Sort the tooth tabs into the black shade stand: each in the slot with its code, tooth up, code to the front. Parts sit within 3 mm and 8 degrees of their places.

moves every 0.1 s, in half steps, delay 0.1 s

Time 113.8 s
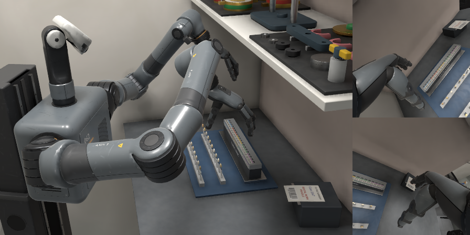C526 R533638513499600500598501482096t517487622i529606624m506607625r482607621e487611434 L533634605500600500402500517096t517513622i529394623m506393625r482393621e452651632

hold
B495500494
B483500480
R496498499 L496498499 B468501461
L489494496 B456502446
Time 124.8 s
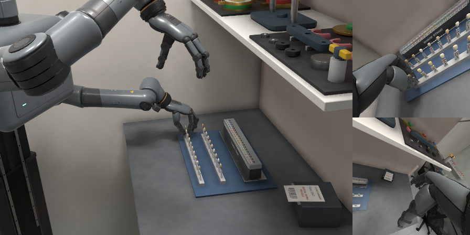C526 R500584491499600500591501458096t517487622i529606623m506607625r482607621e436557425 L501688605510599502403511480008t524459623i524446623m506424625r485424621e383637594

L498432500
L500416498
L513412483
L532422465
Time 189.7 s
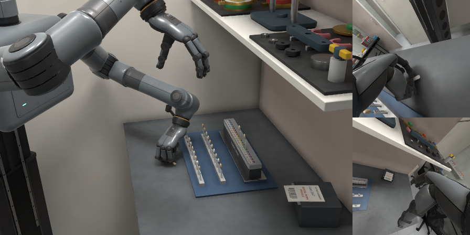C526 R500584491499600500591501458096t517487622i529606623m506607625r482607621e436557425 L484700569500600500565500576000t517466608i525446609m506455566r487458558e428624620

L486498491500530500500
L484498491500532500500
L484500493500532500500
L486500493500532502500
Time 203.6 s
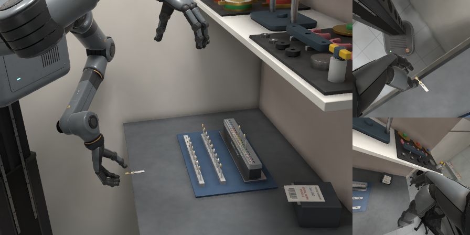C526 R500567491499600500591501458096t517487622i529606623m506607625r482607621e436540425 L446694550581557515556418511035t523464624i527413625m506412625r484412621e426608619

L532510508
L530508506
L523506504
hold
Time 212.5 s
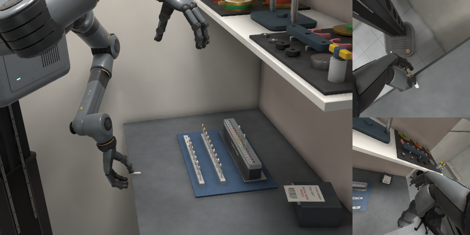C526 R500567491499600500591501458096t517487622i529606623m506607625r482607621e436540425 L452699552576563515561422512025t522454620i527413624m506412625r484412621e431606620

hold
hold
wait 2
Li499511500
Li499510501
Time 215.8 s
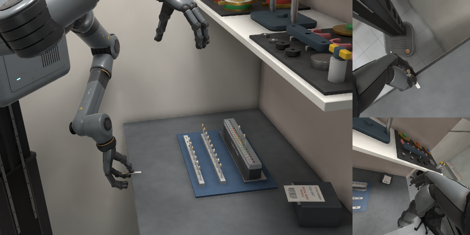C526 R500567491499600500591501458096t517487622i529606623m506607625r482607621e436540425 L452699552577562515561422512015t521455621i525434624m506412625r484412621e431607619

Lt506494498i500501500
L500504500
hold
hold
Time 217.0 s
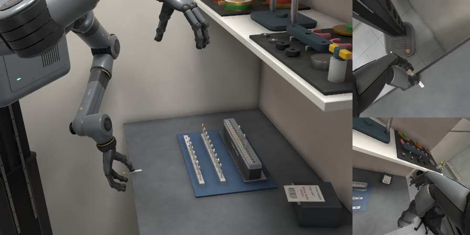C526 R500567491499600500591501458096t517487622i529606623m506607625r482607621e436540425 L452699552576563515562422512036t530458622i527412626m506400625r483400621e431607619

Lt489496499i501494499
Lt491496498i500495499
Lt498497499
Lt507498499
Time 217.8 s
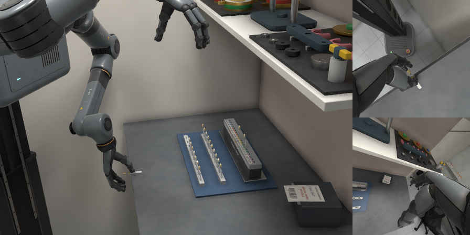C526 R500567491499600500591501458096t517487622i529606623m506607625r482607621e436540425 L452699552576563515562422512042t527458622i528400624m506400625r483400621e431607619

L504502501t502498499
L509504502t493497499
L511504502t489497499
L511504502
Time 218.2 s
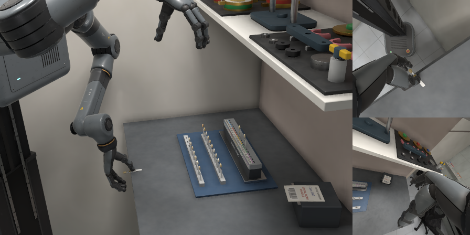C526 R500567491499600500591501458096t517487622i529606623m506607625r482607621e436540425 L453699552576563515562422512042t532458622i528400624m506400625r483400621e431607619

L511504502t496497499
L509504502
L507504503
hold
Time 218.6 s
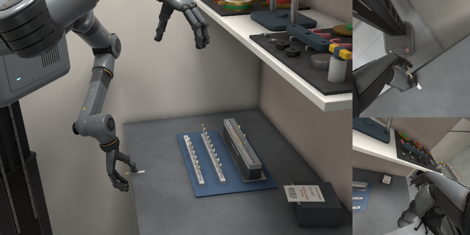C526 R500567491499600500591501458096t517487622i529606623m506607625r482607621e436540425 L455700552576563515561422512043t523459622i528400624m506400625r483400621e432606619

hold
Lt500496499
hold
hold
Lt498510500
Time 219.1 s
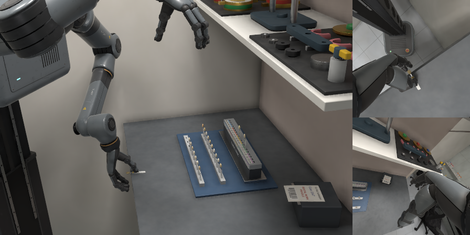C526 R500567491499600500591501458096t517487622i529606623m506607625r482607621e436540425 L455700552576563515561422512043t523459622i528400624m506400625r483400621e432606619

Lt500511498
Lt502510497
Lt502508500
Lt500503502
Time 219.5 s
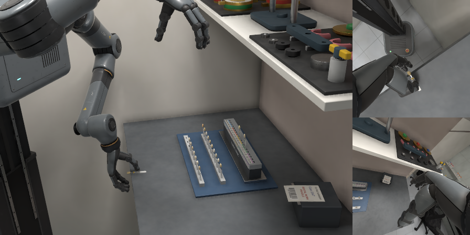C526 R500567491499600500591501458096t517487622i529606623m506607625r482607621e436540425 L455700552576563515562422512053t524470620i528400624m506400625r483400621e432606619

Lt499501503
Lt499499502
Lt500499502
hold
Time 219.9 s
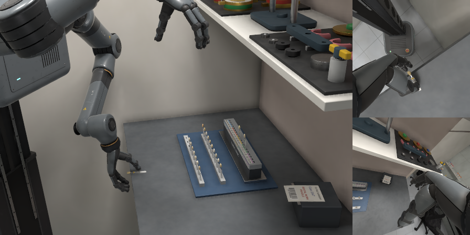C526 R500567491499600500591501458096t517487622i529606623m506607625r482607621e436540425 L455700552576563515562422512056t523472623i528400624m506400625r483400621e432606619

hold
hold
L500500500500506500500
L498500500500514498500
L498500500500516498500
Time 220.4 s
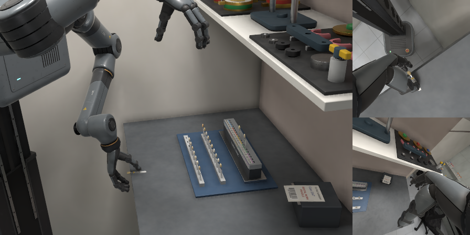C526 R500567491499600500591501458096t517487622i529606623m506607625r482607621e436540425 L455700552576563515562422512055t523471624i528400624m506400625r483400621e432606620

L498502498502516498500
hold
hold
hold
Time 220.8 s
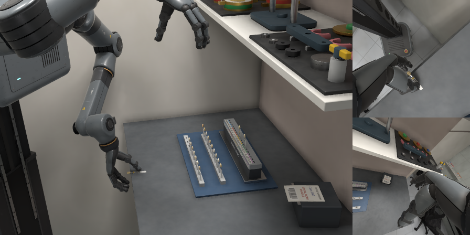C526 R500567491499600500591501458096t517487622i529606623m506607625r482607621e436540425 L455700552579561506561421504055t523471624i528400624m506400625r483400621e433605620

hold
hold
hold
hold
hold
L500500498
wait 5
Lt500505500
Lt500488499
Lt500486498
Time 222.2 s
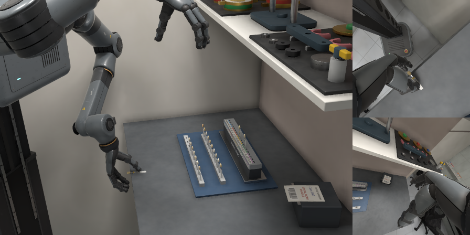C526 R500567491499600500591501458096t517487622i529606623m506607625r482607621e436540425 L455700552579561506561421504056t523472624i528400624m506400625r483400621e433605620

hold
Lt501491498
L498500500t502485495
Lt502484494
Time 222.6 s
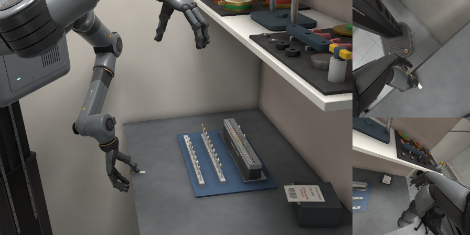C526 R500567491499600500591501458096t517487622i529606623m506607625r482607621e436540425 L455700552579561506561421504046t523462623i528400624m506400625r483400621e433605620

Lt502485494
hold
Lt501489495
Lt500491496
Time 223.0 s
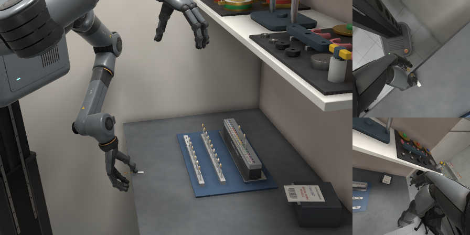C526 R500567491499600500591501458096t517487622i529606623m506607625r482607621e436540425 L455699551579561506561421504040t524456621i528400624m506400625r483400621e433605620

L498508502498500502500t500493496
Lt500494497
hold
Lt501492496
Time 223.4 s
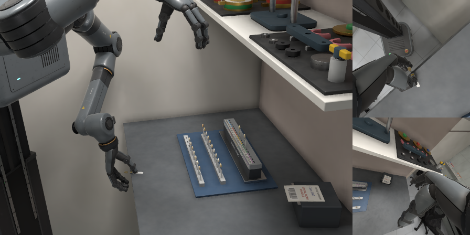C526 R500567491499600500591501458096t517487622i529606623m506607625r482607621e436540425 L455699551579561506561421505041t524457621i528400624m506400625r483400621e433605620

Lt502491496
L496506503t502489495
L494506501t503487494
L492506502t503485493
L491506504t502484493
L491508504t501483493
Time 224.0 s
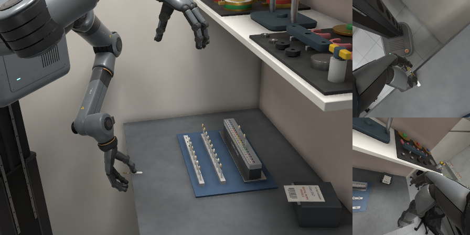C526 R500567491499600500591501458096t517487622i529606623m506607625r482607621e436540425 L454699551579561506561421505039t525455620i528400624m506400625r483400621e433605620

L493508504t500483493
L495510503t500485493
L495510503t500486494
Lt501488494
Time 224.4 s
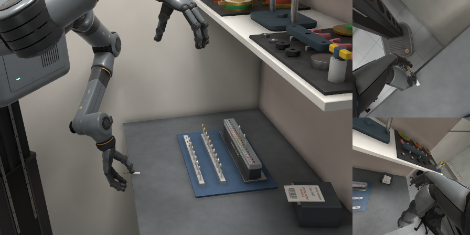C526 R499567491499600500591501458096t517487622i529606623m506607625r482607621e436540425 L453699551579561506561421505037t524453620i528400624m506400625r483400621e432605620

Lt502490495
L496510503500500502500t502492496
Lt503494497
Lt503495497
Lt503495497
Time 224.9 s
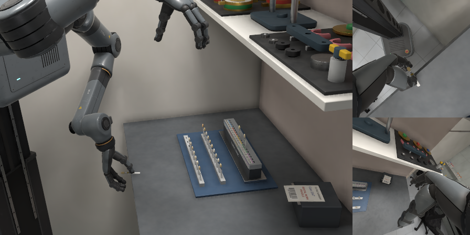C526 R500567491499600500591501458096t517487622i529606623m506607625r482607621e436540425 L452699551579561506561421505039t524455621i528400624m506400625r483400621e432605620

hold
Lt500492496
Lt499490495
Lt498487494
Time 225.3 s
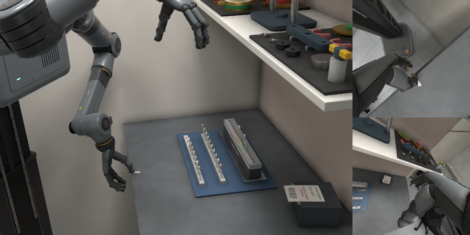C526 R500567491499600500591501458096t517487622i529606623m506607625r482607621e436540425 L452699551579561506561421505041t526457620i528400624m506400625r483400621e432605620

L498506500t498485494
L496506501t499484494
L494508501t501484494
Lt504485495
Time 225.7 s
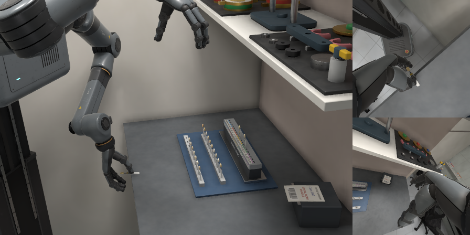C526 R500567491499600500591501458096t517487622i529606623m506607625r482607621e436540425 L452699551579561506561421505038t522454620i528400624m506400625r483400621e432605620

Lt506487495
L499510504t508488494
Lt507491495
Lt504495497
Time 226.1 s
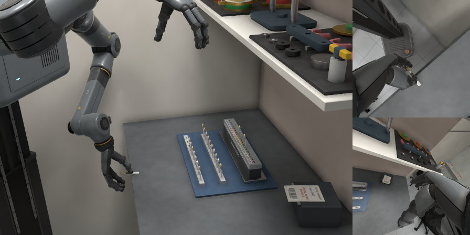C526 R499567491499600500591501458096t517487622i529606623m506607625r482607621e436540425 L451699551579561506561421505038t526454621i528400624m506400625r483400621e432605620

Lt499497498
Lt494498498
Lt490497497
Lt490494496
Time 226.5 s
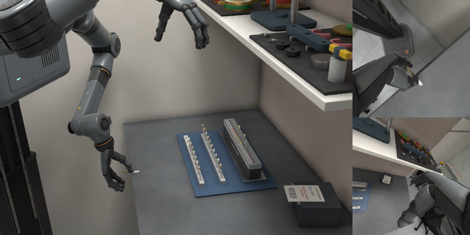C526 R500567491499600500591501458096t517487622i529606623m506607625r482607621e436540425 L451699551579561506561421504041t527457621i528400624m506400625r483400621e432605620

Lt493490495
Lt498508502i499506501
Lt507514504i499514502
Lt511501503i499514502
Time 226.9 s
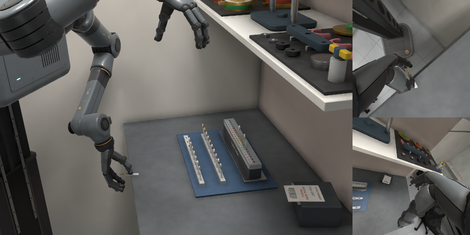C526 R500567491499600500591501458096t517487622i529606623m506607625r482607621e436540425 L451700551579562506561421505040t516457619i528401625m506400625r483400621e432605620

Lt513492500i499514501
Lt504490499i499514500
Lt499493499i499513499
Lt493494499i499509499
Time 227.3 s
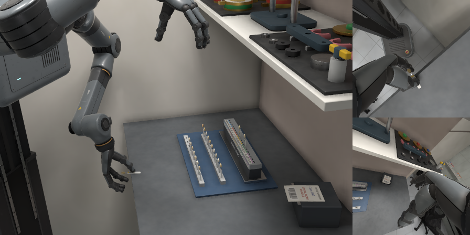C526 R500567491499600500591501458096t517487622i529606623m506607625r482607621e436540425 L451700551579562506561421505035t528461623i526420626m506400625r483400621e432605620

Lt491493498i500506499
Lt491493497i500503499
hold
Lt501495498
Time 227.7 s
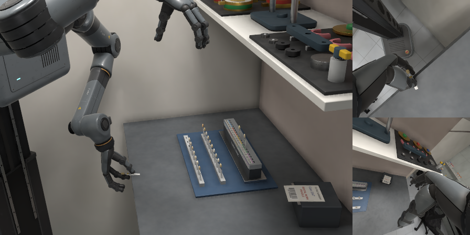C526 R500567491499600500591501458096t517487622i529606623m506607625r482607621e436540425 L451700551579561506561421505028t518460623i526430625m506400625r483400621e432605620

Lt509496499
Lt512496499
Lt512496499
Lt511497499
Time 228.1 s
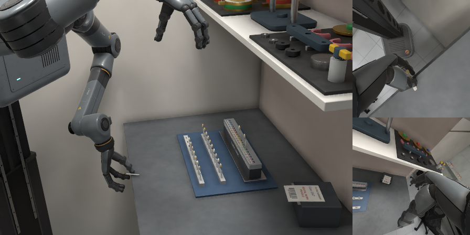C526 R500567491499600500591501458096t517487622i529606623m506607625r482607621e436540425 L451700551579562506561421505027t524459623i526431625m506400625r483400621e432605620

Lt507498499
Lt502497499m500501500r500501500
Lt501497499m500514500r501513501
Lt498497499r501514501
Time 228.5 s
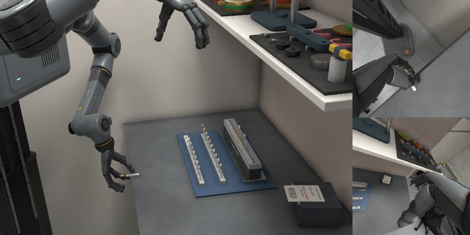C526 R500567491499600500591501458096t517487622i529606623m506607625r482607621e436540425 L451700551579562506562421505027t533459623i526431625m506400625r483400621e432605620

Lt496497499m500512500r501514501
Lt495497499m500510500r501514499
Lt494497499m500510500r501513499
Lm500510500r501512499
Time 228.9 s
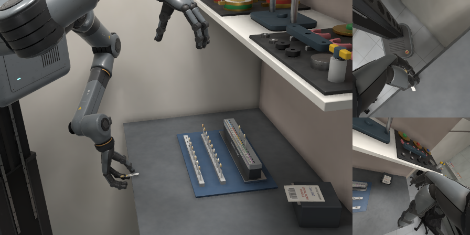C526 R500567491499600500591501458096t517487622i529606623m506607625r482607621e436540425 L451700552579562506561421504019t529459623i526431625m506416625r484418622e432605620

Lt498497499m500509500
Lt502497499m500508500
Lt505498499
Lt508498499
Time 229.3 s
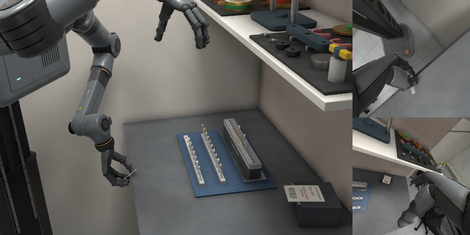C526 R500567491499600500591501458096t517487622i529606623m506607625r482607621e436540425 L451700552579562506561421504012t527458622i526431625m506428625r485430621e432605620

Lt508498499
Lt506498499
Lt502500500
Lt505518501
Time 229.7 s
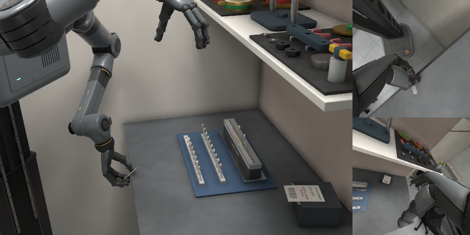C526 R500567491499600500591501458096t517487622i529606623m506607625r482607621e436540425 L451700551578562506562421505011t535459622i526431625m506430625r485430621e432605620

Lt505516500
Lt502516500
Lt497508500
Lt496502501
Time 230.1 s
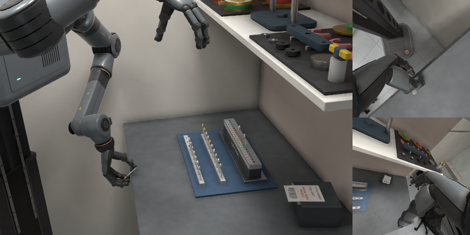C526 R500567491499600500591501458096t517487622i529606623m506607625r482607621e436540425 L451700552578562506562421505027t539474623i526431625m506431625r485430621e432605620

Lt497498501
Lt499497500
Lt499497500
hold
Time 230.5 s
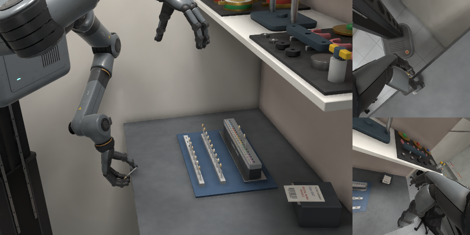C526 R500567491499600500591501458096t517487622i529606623m506607625r482607621e436540425 L451700551578562506562421505029t536476624i526431625m506431625r485430621e432605620

Lt500499500
hold
hold
L500498500
L500496500
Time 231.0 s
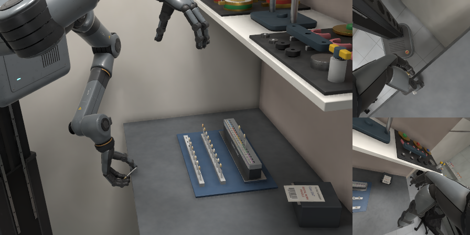C526 R500567491499600500591501458096t517487622i529606623m506607625r482607621e436540425 L451700551578562506562421505027t535474623i526431625m506431625r485430621e432605620

L500494500
L500494500
L500494500
L500492500
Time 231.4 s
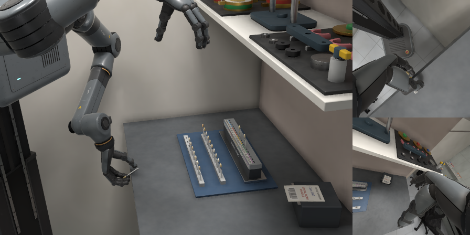C526 R500567491499600500591501458096t517487622i529606623m506607625r482607621e436540425 L451699551578562506562421505027t535474623i526431625m506431625r485430621e432605620

L500492500
L500494500
L500494500
L500494500
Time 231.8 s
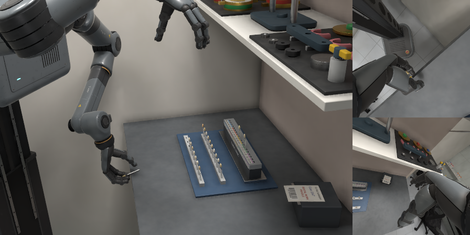C526 R500567491499600500591501458096t517487622i529606623m506607625r482607621e436540425 L451697551578562506562421505027t535474623i526431625m506431625r485430621e432604621

L498494500
L498496500
L500498500
L500498500
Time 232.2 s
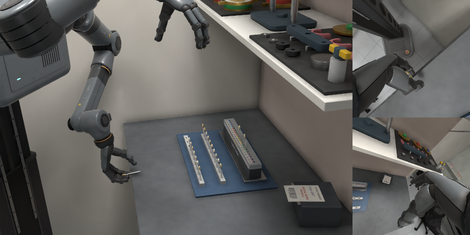C526 R500567491499600500591501458096t517487622i529606623m506607625r482607621e436540425 L451696551578562506562421505027t535474623i526431625m506431625r485430621e432604621

hold
hold
hold
hold
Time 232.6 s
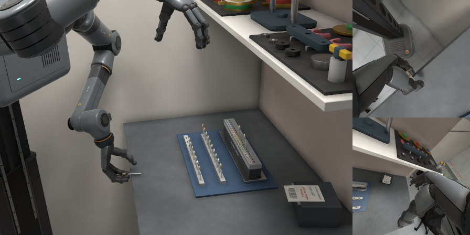C526 R500567491499600500591501458096t517487622i529606623m506607625r482607621e436540425 L451696552578562506562421505027t535474623i526431625m506431625r485430621e432604621

hold
hold
hold
hold
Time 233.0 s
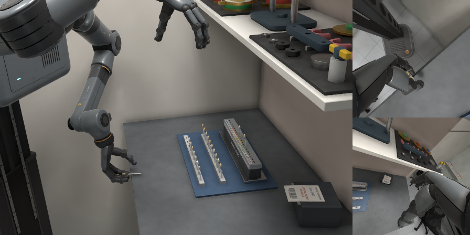C526 R500567491499600500591501458096t517487622i529606623m506607625r482607621e436540425 L451696552578562506562421505027t535474623i526431625m506431625r485430621e432604621

hold
Rt505503501i500503499
Rt534523502i501509496m500508499r500503499
Rt557553490i503524486m500520496r499512495
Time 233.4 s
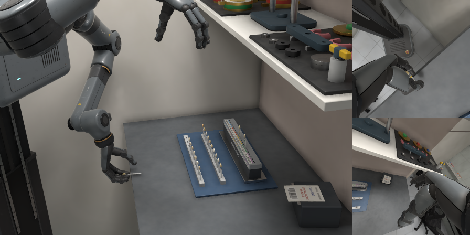C526 R500567491499600500591501458096t518488622i529607623m506607625r482607621e436540425 L451696551578562506562421505027t535474623i526431625m506431625r485430621e432604621

Rt552579469i504531477m500537484r498524488
Rt514587454i503527476m500534480r497526484
Rt486564463i502514486m500517488r498523483
Rm500509491r499513488
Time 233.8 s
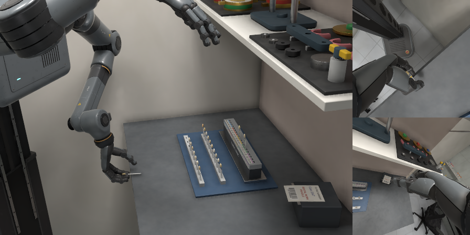C526 R500567491499600500591501458055t583568594i532636604m506643611r480630610e436540425 L451696551578562506562421505027t535474623i526431625m506431625r485430621e432604621

Rt488510496i500500499m500504496
Rt494497506i500497503m500480514r501492507
Rt491489513i498485512m500421518r505447522
Rt483483516i498481514m500395480r509405499
